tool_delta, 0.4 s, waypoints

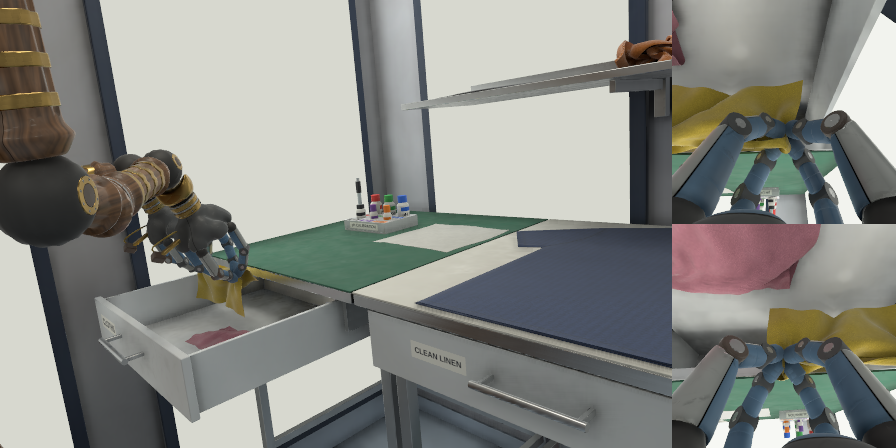R -263 274 1082, 32 88 34, 3 -37 93, 6, tips 0 -14 175, 12 0 173, 0 12 173, -10 -3 172. L -379 276 1225, 34 89 31, -94 31 15, 5, tips 0 14 174, 12 2 173, -1 -10 173, -9 1 172. Base. Camera 1083, -2 17 99, 99 11 0

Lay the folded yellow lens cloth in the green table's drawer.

R507488544498498500494t500514491i479500486m500479485r519503486 L512510546502498500495t500487492i479498486m501520487r518499488 B500500500
